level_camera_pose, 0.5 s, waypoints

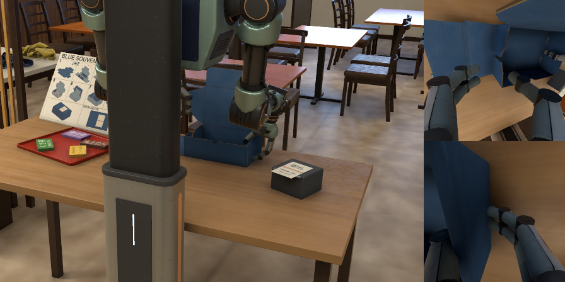R 183 698 1831, -18 97 15, 91 22 -34, 3, tips 0 -25 143, 12 -4 144, -12 -5 143. L -98 579 1946, 35 92 -18, 85 -39 -35, 45, tips 0 32 145, 12 -31 146, -12 -31 146. Base. Camera 715, 1 33 94, 100 -3 0
R546674708482597515591522466003t500500500i500500500m500500500 L475645737535592482585461465045t500500500i500500500m500500500 B500500500

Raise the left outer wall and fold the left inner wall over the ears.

R545676707482597514592522466000t500524490i500483490m500486492 L455647746543587477581451468045
